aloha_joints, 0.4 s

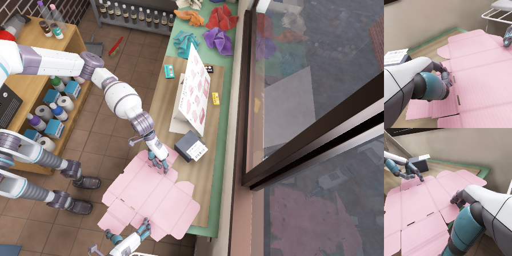R joints 20 38 -16 103 73 -66 8, 560 -182 854, -31 53 -79, 91 39 -10, 119, tips 22 -24 146, 30 140 147, 3 139 148. L joints 36 41 -41 108 45 -64 34, 610 128 851, -19 -24 -95, -96 26 12, 0, tips 44 -96 117, 40 -133 151, 7 -50 80. Torso joints 550. Base. Camera 734 -185 1949, 3 44 -90, 98 14 11
[0.632, 0.720, -0.713, 1.878, 0.792, -1.125, 0.588, 0.00, 0.044, -0.096, 0.117, 0.040, -0.133, 0.151, 0.007, -0.050, 0.080, 0.341, 0.655, -0.276, 1.802, 1.270, -1.157, 0.133, 1.00, 0.022, -0.024, 0.146, 0.030, 0.140, 0.147, 0.003, 0.139, 0.148, 0.550, 0.000, 0.000, 0.000]

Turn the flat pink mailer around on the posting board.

[0.648, 0.739, -0.699, 1.865, 0.830, -1.140, 0.570, 0.00, 0.044, -0.096, 0.117, 0.037, -0.133, 0.152, 0.007, -0.050, 0.080, 0.395, 0.637, -0.299, 1.785, 1.269, -1.183, 0.144, 1.00, 0.022, -0.024, 0.145, 0.030, 0.141, 0.147, 0.009, 0.150, 0.146, 0.549, 0.000, 0.000, 0.000]
